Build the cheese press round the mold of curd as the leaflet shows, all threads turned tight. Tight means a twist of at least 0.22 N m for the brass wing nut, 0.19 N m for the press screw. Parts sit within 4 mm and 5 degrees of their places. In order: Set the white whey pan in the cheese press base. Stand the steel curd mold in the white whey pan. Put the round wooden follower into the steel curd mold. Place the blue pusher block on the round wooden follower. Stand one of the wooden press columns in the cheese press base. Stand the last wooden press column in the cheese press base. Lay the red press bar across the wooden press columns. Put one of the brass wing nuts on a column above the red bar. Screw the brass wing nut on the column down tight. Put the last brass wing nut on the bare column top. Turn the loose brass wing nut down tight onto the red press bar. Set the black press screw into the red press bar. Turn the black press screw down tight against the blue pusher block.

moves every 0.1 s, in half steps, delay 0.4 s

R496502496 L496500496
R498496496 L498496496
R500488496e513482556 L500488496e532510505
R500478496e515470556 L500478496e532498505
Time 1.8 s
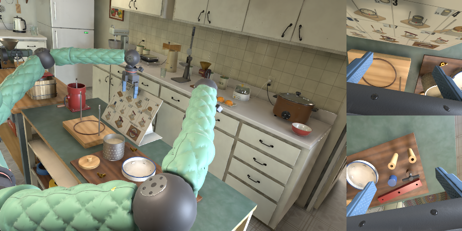C524 R537617451500600500565500424110e502582325 L452624580500600501566501424110e325586579

R500468496e515460554 L502466494e532488505
R502462494e513454556 L500460494e532482505
R502452494e513450556 L500450496e532478503
R500450496e513448558 L500448496e532478505
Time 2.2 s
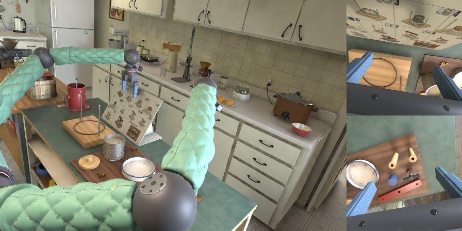C524 R537615451500600500565499424110e502581325 L452622580500600500566500425110e325586579

R498452496e513448558 L500450496e532478505
R500460496e513452558 L500460496e532480505
R500460496e515452558 L500460496e532482505
R500460496e515452558 L500458496e534482505
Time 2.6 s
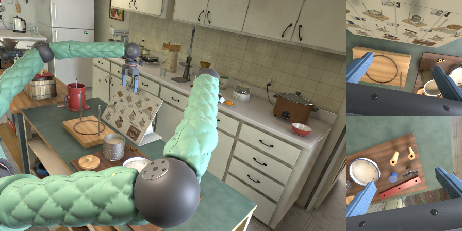C524 R537606451500600500565500424110e502573325 L452613580500600501566501424110e325577579

R500462494e515452558 L500458496e532482505
R500462494e515452558 L502460496e532480505
R500460494e515450558 L502460494e534480505
R500456496e513446560 L500454494e534478505
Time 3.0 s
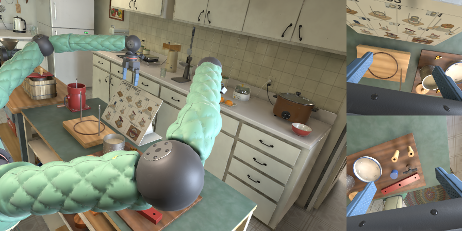C524 R537596451500600500565500424110e502564325 L452604580500600501566501424110e325568579

R500460496e513448560 L500458496e532480505
R500460496e515450560 L500458496e534482505
R500458494e515450560 L500458496e534482505
R500458494e515450560 L500456496e534480505
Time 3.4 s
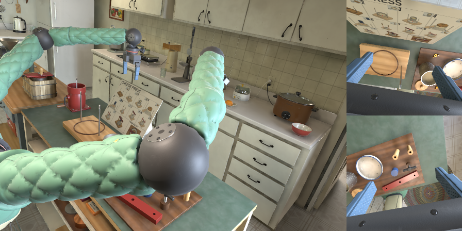C524 R537588451500600500565500424110e502556324 L452595580500600501566501424110e325559579

R500460494e515450560 L500458494e534480505
R500458496e515448562 L500456494e534480505
R500458496e515448562 L500458494e536480505
R500460496e515450562 L500458496e536480505
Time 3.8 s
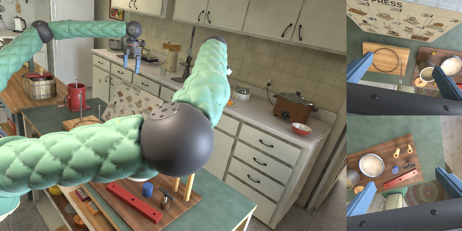C524 R537579451500600500565500424110e502547324 L452586580500600501566501424110e324551579

R500460494e515450562 L500458496e536480505
R500462494e515450562 L500462496e536482507
R500468494e517450562 L502468494e536484507
R500478494e517460562 L502478494e536492507
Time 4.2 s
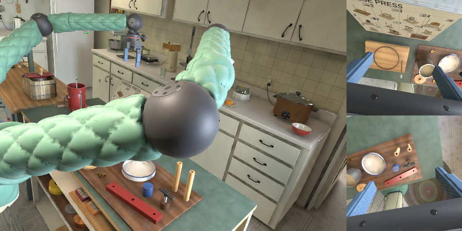C524 R537570452500600500565500424110e502538324 L452577580500600501566501424110e324542579

L500488494
R500498496 L500496496
hold
hold
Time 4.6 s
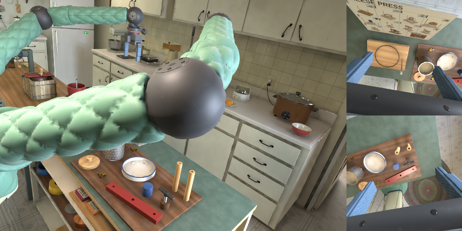C524 R537562451500600500565499424110e502529324 L452570580500600501566501424110e324533579

hold
hold
B499498501
B498492504
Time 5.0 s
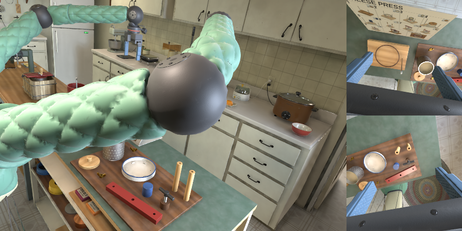C524 R537562452500600500565499424110e502528324 L452569581500600501566501424110e324531579

B495483509
B492474514
B488465518
B487458519
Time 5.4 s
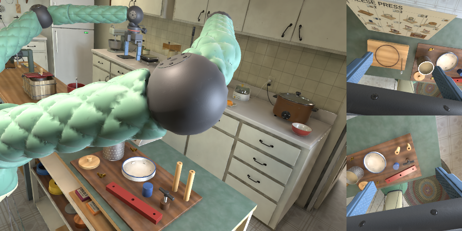C524 R537562451501600500565499424110e502528323 L452569580500600501566500425110e324531579

B487455520
B489450525
B489448527
B487445530
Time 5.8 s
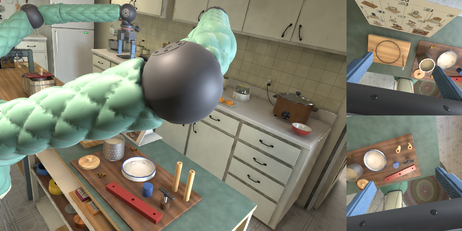C524 R534559451502600499569498428110e510529321 L444568576501600500569499428110e325531569

B485444531
B484441532
B484440531
B484440530
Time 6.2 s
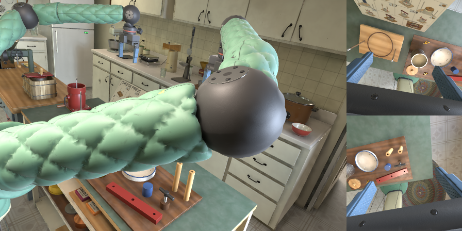C524 R548563443499600500574500432110e526531314 L449569561499600501574501433110e329531548

B488437535
B489440533
B486448526
B485458519
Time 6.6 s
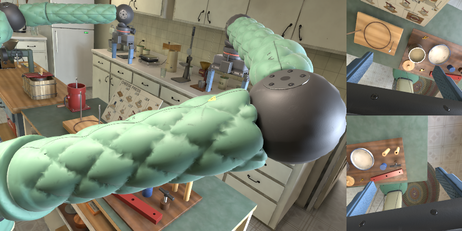C524 R554563440500600499579500439110e542530308 L445570550499600500579501439110e324531525

B485463515
B487467514
B492474514
B496482511
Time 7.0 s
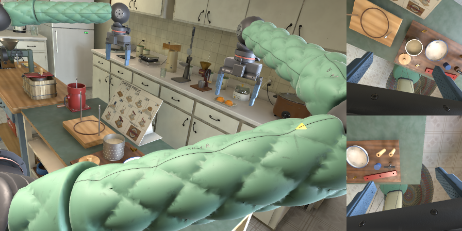C524 R560561436500600501585500447110e563529305 L441567534500600502585501447110e318531500

B499490507
hold
hold
hold
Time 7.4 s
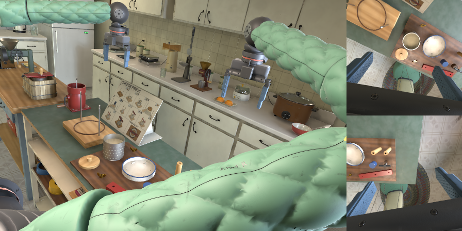C524 R564562433500600500587500450110e571526309 L442569527499600500587501451110e322534487

hold
hold
hold
hold
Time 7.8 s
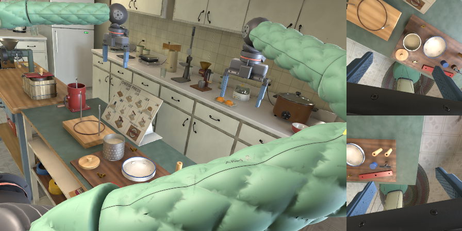C524 R564561435501600500587499451110e574526308 L440569527500600500587500451110e321534484

hold
hold
hold
R508500490 L500492492500498500460
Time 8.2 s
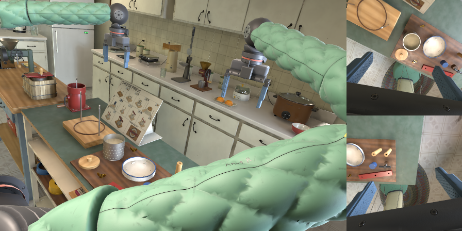C524 R565562435500600500587500451110e574527309 L441569527499600500587501451110e322534485

R524502486 L506490486500496500460
R542502477 L512512476500494500460
R555502469e506512490 L515540464500494500460
R569500459e508514482 L519566458500490500460
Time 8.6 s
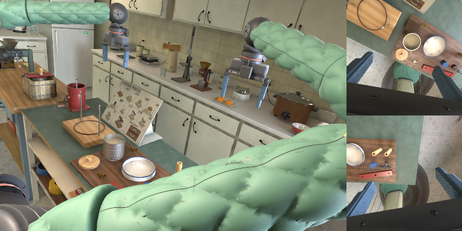C524 R564561434500600500587500451110e574527308 L441568527500600501587501451110e322534484

R579498450e510518480 L519580454500486500460
R587500446e510522480 L521594452500484498473
R587502448e508520484 L521596452500482498500
R579500454e506516490 L519596454500480500500
